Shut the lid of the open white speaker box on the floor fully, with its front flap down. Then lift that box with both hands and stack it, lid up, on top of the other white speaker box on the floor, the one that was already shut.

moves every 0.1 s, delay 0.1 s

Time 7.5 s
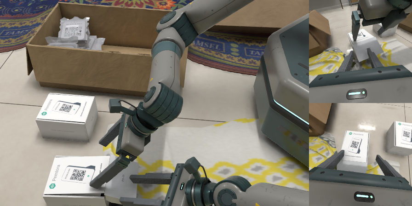C545 R464673366438579495503509600128e518625453 L482675348415544529532500595054e614613303

R501503500 L484518501
L486515502
L485513502
R500499501 L483511502
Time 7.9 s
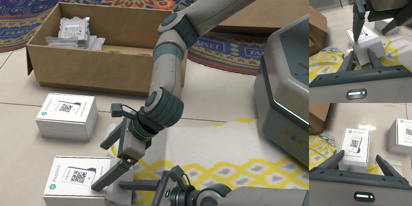C545 R464675366438578494503509600128e519626454 L475682348415544529533500595054e606613311

R500497501 L482508502
R500495501 L482505502
R496494500 L484502501
R493494500 L487499501
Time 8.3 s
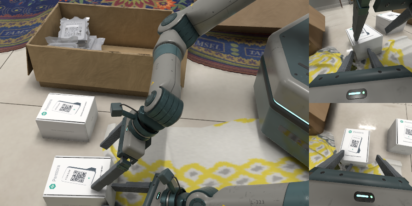C545 R464675366438578494503509600128e519626454 L470685349415544529533500595054e600613320

R493495500 L492499501
hold
hold
hold
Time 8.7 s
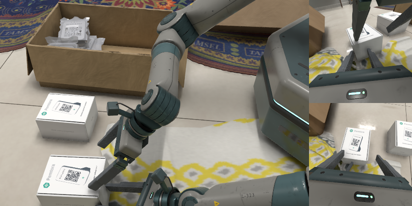C545 R462674366438579495503509600128e518625453 L467686349415544529532500595054e597612325

hold
hold
R498500500500502500500
R496501500500503500500
R497504500e500499495
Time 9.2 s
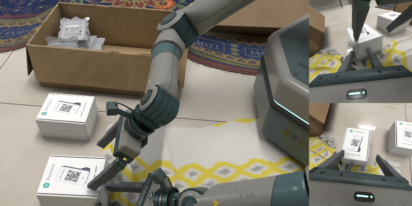C545 R462674366438579495504509600128e518625453 L467686349415544529532500595054e596612325

R498506500 L499499500
L497500500500501500500
L494499499500503500500
R501497500 L494498499
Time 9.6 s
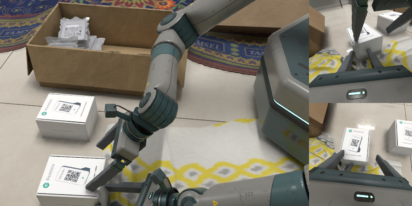C545 R461675366438579496505509599128e518624452 L466686349415544529533500594054e596611326

R499492499
R483488495
R463485489
R450488485 L500498500
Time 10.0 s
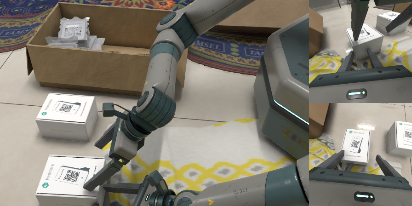C545 R458673365438579496505509599128e518624452 L465686349416544531535500594054e593610329

R449494484
R462501487
R477507491500500501500
R490512495501500501500
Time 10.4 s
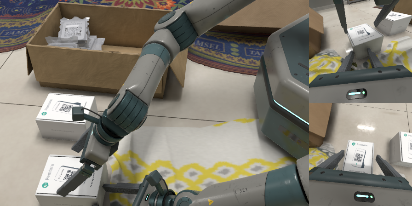C545 R444672361439579497506508600128e516618443 L465686349416544531535500594054e593610330

R496515498504500501500e504500487
R497522499506500500500
R498528500507500500500
R498532500506500500500
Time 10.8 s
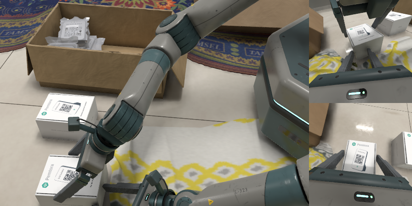C545 R442678360438579500506504600128e517618438 L465686349416544531535500594054e593610329

R498530501
R499521501
hold
hold
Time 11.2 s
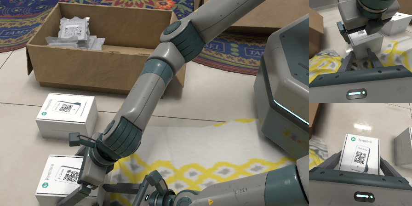C545 R441687360439579504506500600128e520620433 L465686349416544531535500594054e593610329

hold
hold
R500499500500500500497
hold
R500498500500500500497
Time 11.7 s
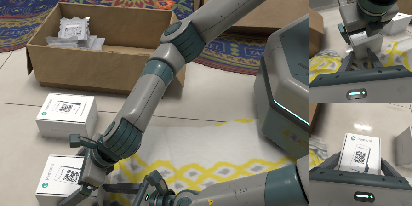C545 R441688360438579503506500600125e521621433 L465686349416544531535500594054e593610330

hold
R500498500500500500497 L500498501
L498497502
R500497500 L497496504
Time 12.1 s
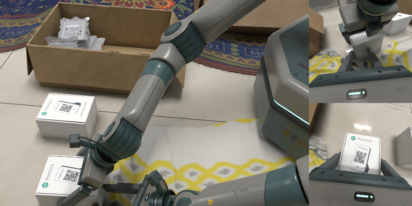C545 R441688360439579503506500600122e521621433 L465686349416544531535500594054e593610330

R501492500 L497491504
R501485501 L498484504
R501473503 L498473506500500501500
R501463507 L498464510
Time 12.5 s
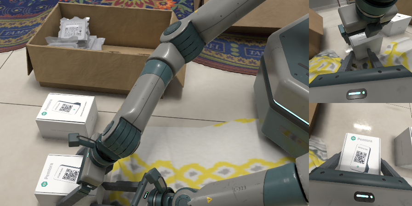C545 R441687361439579504506500600122e520620433 L464684350416544531535500594054e593609329

R500455517e484487525 L496455519
R498451527500501500500 L495451529500501500500
R496452538 L493452539
R495457546 L492456547500502500500
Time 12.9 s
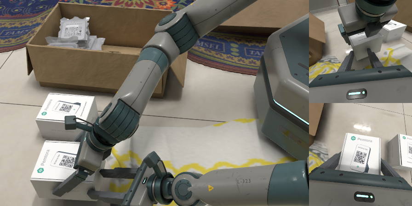C545 R440675365439579504506500600122e516617440 L463673354416544531535501594054e594602321

R494464553500502500500 L491464554
R493471557 L490470558501502501500
R493478560e492492556 L489478561501502501500
R493484562501502501500e495491557 L489483563501502501500
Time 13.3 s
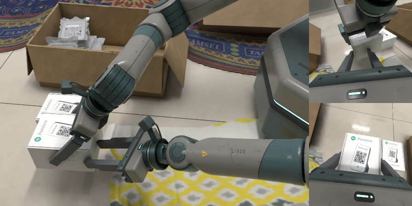C545 R438663381439579504507501600122e511614456 L461661370417545533537501593054e590596323

R492489564 L489489564500502500500
R492493563500502500500 L489493564500502500500
R493497559500502500500 L490497560
R494500553 L491500554500502501500
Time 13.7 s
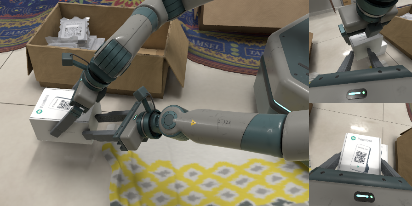C545 R435660401439579505509500600122e510611475 L457658389417544535539500592054e585596334

R496501543 L493501544
R497501532 L495501534
R499500520501501500500 L497500521
L498499512
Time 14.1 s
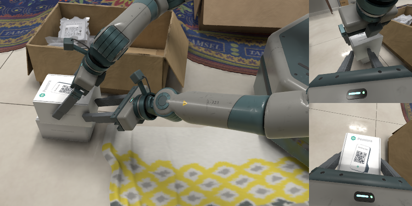C545 R433661415439579506510501599122e512609487 L455658404418544536540501591054e582597346

hold
hold
hold
L500498501
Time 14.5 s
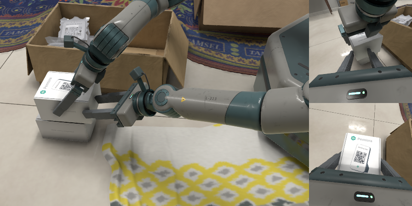C545 R432661418439579506510500599122e512609489 L455659406418544536541501591054e582598348

R502499499 L500499501
R501504499 L500504501
R501509499 L499509501
R501511499 L499511501
R501509499 L500510500
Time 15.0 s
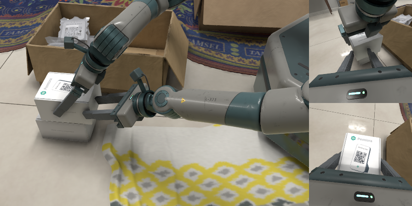C545 R432663418439579507511500599122e512610489 L455660406418544536541501591054e582599349

R501504499 L505506496
R499499501 L510501492
R492496504 L519495488
R486496508 L526488485
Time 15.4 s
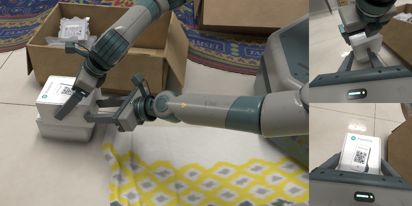C545 R432666418439579507511500599122e513611489 L456663406418544536541500591054e583601349

R482496511 L535481484
R482496511e497493502 L541476482
R487497509e498495501 L542474481
L539476483
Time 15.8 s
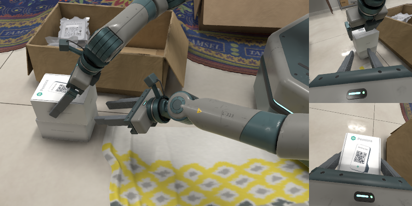C545 R427665421439579507511500599122e512610489 L465659401418544536540501592054e589605333

R498499502 L527483488
R500499501500500501500
R500498500
L503497500
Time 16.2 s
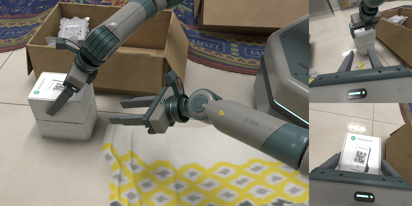C545 R425665422439579507511500599122e512609489 L475653396418544536540501592054e596606321

hold
L501498500
R500499500500500500506
hold
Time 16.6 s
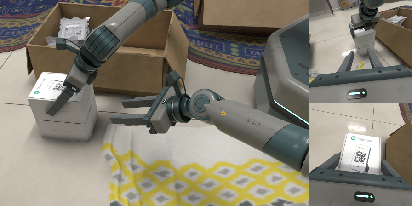C545 R425665422439579507511500599122e512609489 L476653396418544536540501591054e596606320

R501499500
R502496500
R505491499
R510482499
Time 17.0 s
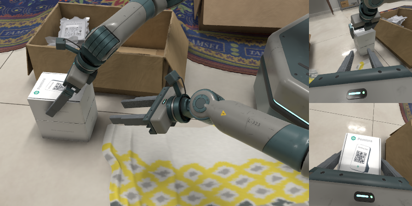C545 R426665422439579507511500599128e512609489 L475653396418544536540501591054e596606320

R517471498
R526458498
R533447497
R537442497e495481511
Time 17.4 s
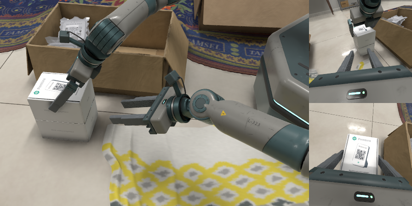C545 R430658421439579506511500599128e512607492 L475653396418544536540501591054e596606320

R537443496
R531452498
R523464498
R514478499
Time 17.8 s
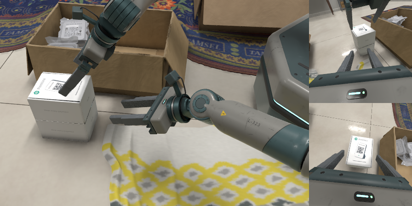C545 R441641420438579506511500599128e510601495 L475653396418544536540501591054e596606320

hold
R503494500
hold
hold
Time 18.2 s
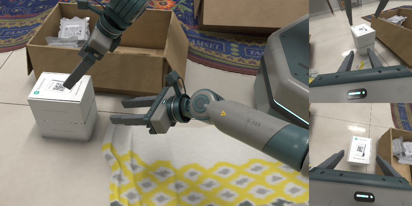C545 R444636420439579507511500599128e510600495 L475653396418544536540501591054e596606320

hold
hold
hold
hold
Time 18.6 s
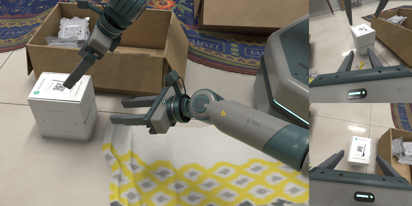C545 R445636420439579507511500599128e510600495 L475653396418544536540501591054e596606320

hold
hold
hold
hold
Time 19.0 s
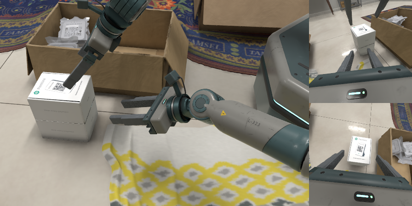C545 R445636420439579507511500599128e510600495 L475653396418544536540501591054e596606320

done
